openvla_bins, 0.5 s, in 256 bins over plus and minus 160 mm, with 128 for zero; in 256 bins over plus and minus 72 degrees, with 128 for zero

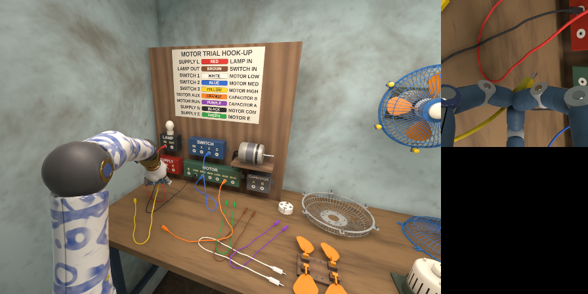R -264 150 862, -7 56 83, 83 -43 36, 2, tips 0 -10 133, 5 3 130, -9 6 133. Base. Camera 547, 2 -94 -33

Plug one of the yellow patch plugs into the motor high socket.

215 132 138 132 157 137 0 128 129 127 128 128 128 129 128 127 128 128 128
